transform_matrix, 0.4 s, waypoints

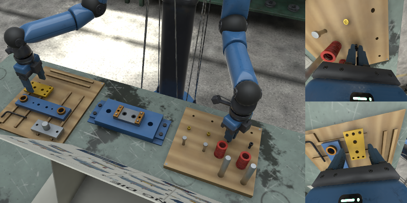R 443 -500 44, 0 0 -100, -99 14 0, 69. L 521 295 37, 0 0 -100, -78 62 0, 11. Base. Camera 1111 138 842, -64 -14 -75, -22 98 1
right matrix: -0.139 -0.990 0.001 0.443 -0.990 0.139 -0.001 -0.500 0.001 -0.001 -1.000 0.044; gripper: 0.069
left matrix: -0.621 -0.784 0.002 0.521 -0.784 0.621 -0.001 0.295 -0.001 -0.002 -1.000 0.037; gripper: 0.011
base: 0.000 0.000 0.000

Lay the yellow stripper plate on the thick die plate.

right matrix: -0.130 -0.992 0.001 0.443 -0.992 0.130 -0.001 -0.500 0.001 -0.001 -1.000 0.017
left matrix: -0.621 -0.784 0.004 0.521 -0.784 0.621 -0.001 0.295 -0.002 -0.004 -1.000 0.036; gripper: 0.000
